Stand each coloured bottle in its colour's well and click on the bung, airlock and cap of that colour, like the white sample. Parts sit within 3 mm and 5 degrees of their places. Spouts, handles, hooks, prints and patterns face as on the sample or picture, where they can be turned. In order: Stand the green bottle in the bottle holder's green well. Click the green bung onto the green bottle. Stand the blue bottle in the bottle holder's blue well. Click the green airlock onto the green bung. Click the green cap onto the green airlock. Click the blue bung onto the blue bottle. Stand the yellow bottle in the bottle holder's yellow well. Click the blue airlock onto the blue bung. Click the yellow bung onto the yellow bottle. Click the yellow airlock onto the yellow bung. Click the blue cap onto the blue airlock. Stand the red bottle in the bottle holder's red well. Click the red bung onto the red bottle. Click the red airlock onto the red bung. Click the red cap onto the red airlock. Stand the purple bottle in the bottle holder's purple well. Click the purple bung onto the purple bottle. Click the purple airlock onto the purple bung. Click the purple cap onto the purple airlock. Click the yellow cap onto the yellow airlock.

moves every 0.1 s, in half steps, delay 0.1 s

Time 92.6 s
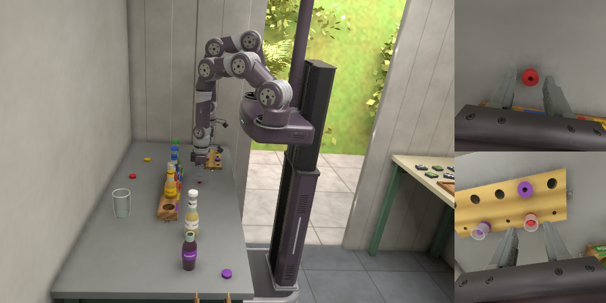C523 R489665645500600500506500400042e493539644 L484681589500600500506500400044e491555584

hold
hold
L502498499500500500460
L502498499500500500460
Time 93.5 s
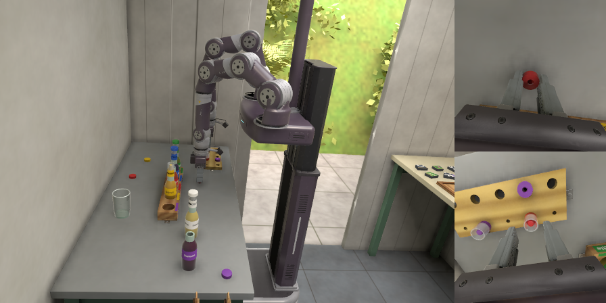C523 R489665645500600500506500400042e493539644 L484682589500600500506500400027e491554583

L486426482
L478410471
L473404467e503410455
L472404465e512416451
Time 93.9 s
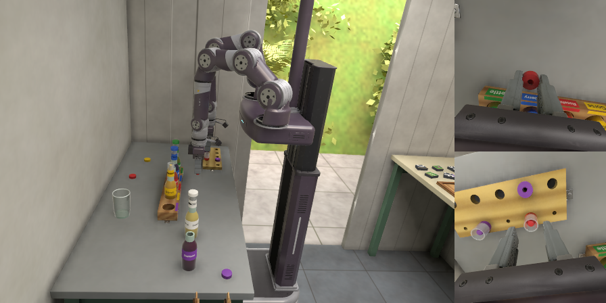C523 R489665645500600500506500400042e493539644 L480665585500600501506501400027e491536577

L469406462
L466406461
L464408462
L465414460
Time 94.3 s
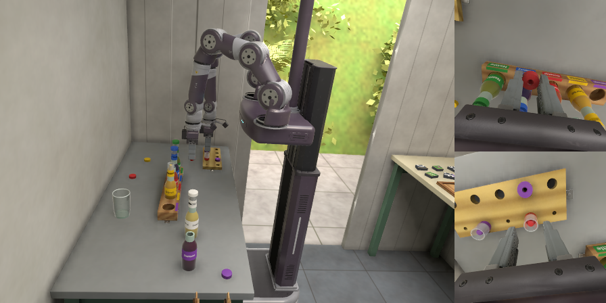C523 R489665645500600500506500400042e493539644 L473645577500600500506501400027e495520566

L463438456
L457468453
L451506449
L450536447
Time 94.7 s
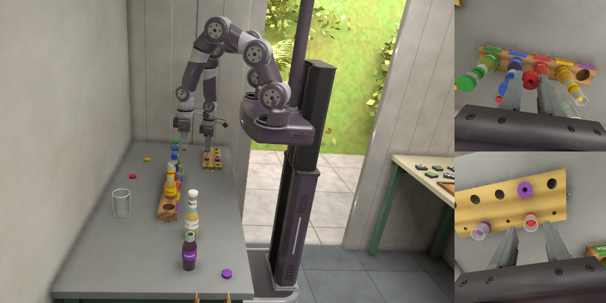C523 R489665645500600500506500400042e493539644 L464634568500600500506500400027e494516557

L460542455
R502498499 L475532470
L490516485
hold
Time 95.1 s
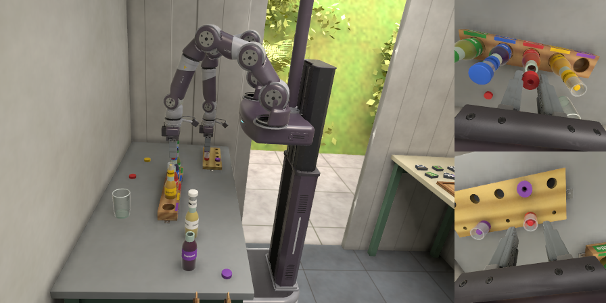C523 R489665645500600500506500400042e493539644 L456642560501600500506500400027e488523554

hold
hold
L503520501
L503540501
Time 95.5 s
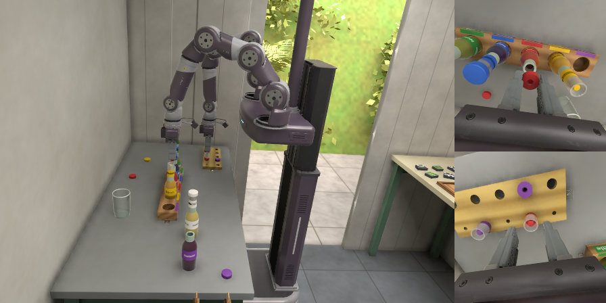C523 R489665645500600500506500400042e493539644 L456643560500600500506500400027e487524554

L503540501
L503532501
L502526499
L504526498
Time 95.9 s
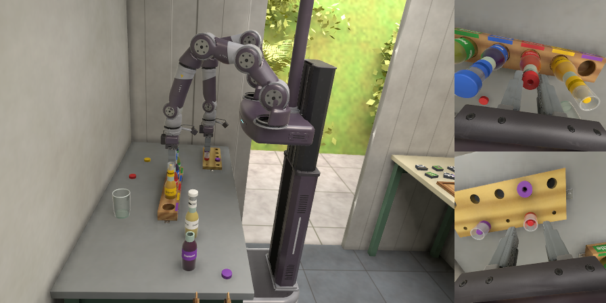C523 R489665645500600500506500400042e493539644 L456651560500600500506500400027e484531555

L502526499
R500504500 L502534499
R497528499 L502536499
R496552497 L502532499
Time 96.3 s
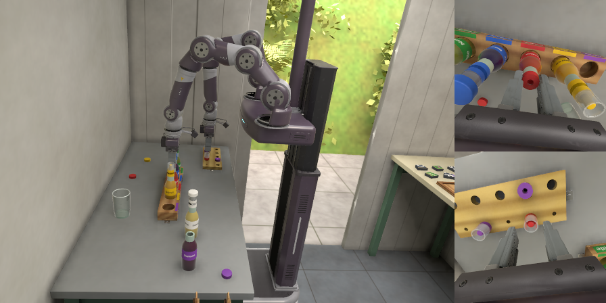C523 R489666645499600500506500400042e492541644 L456652560499600500506500400027e483532555

R495552498 L502516499
R497534499 L504498498
R499514498 L504496498
R502502499 L504494500
